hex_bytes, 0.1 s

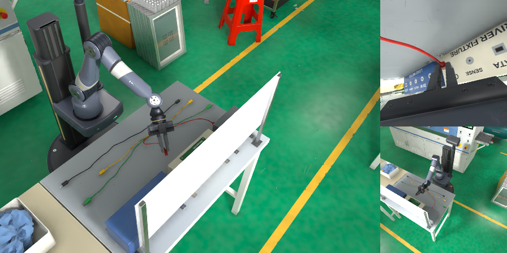R -36 1271 941, 25 66 -71, 94 1 34, 12. Base. Camera 1345, 5 76 65, 100 -6 0

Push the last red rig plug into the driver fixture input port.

85E8FB79374F7F376DF11800800800
